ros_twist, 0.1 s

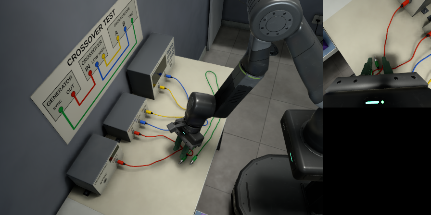R 568 54 75, 31 29 -91, 64 -77 -2, 29. Camera 522 497 938, 12 -59 -80, -99 -8 -9

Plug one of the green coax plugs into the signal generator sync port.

twist: {linear: {x: -0.124, y: -0.025, z: -0.046}, angular: {x: -0.04, y: 0.07, z: 0.60}}
gripper: {position: 0.029}
